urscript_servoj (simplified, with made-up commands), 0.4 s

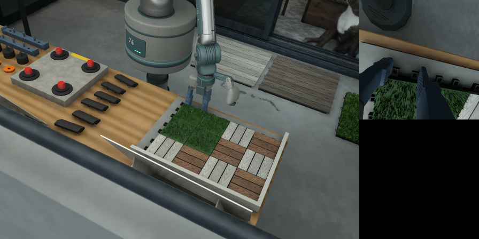R joints -67 48 106 7 23 45, 227 506 29, -3 6 -100, -28 96 6, 54. Torso joints 282. Base. Camera 1064 1111 919, -55 -48 -68, -71 70 8
servoj([-1.1779, 0.8449, 1.8450, 0.1188, 0.4072, 0.7873])
rq_move(101)
set_torso([0.282])
set_base([0.000, 0.000, 0.0000])

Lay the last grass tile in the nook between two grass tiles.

servoj([-1.1775, 0.7834, 1.8655, 0.1171, 0.4439, 0.7899])
set_base([0.000, 0.000, -0.0001])
